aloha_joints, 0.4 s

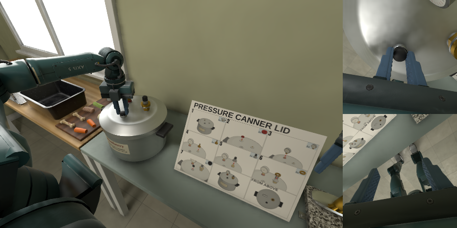R joints 129 36 -115 112 -61 79 85, 393 -127 1156, 0 0 -100, -32 -95 0, 75. L joints 112 82 -116 95 -88 87 -134, 405 496 1040, 0 1 -100, 56 -83 -1, 23. Torso joints 478. Base. Head 35 38. Camera 100 49 1418, 65 45 -61, 57 -82 0
[1.958, 1.435, -2.016, 1.649, -1.536, 1.511, -2.342, 0.21, 2.244, 0.620, -1.999, 1.955, -1.069, 1.381, 1.490, 0.68, 0.478, 0.000, 0.000, 0.000, 0.603, 0.662]

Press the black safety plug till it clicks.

[1.959, 1.433, -2.014, 1.647, -1.533, 1.515, -2.342, 0.34, 2.244, 0.619, -1.999, 1.955, -1.069, 1.381, 1.490, 0.68, 0.478, 0.000, 0.000, 0.000, 0.602, 0.661]
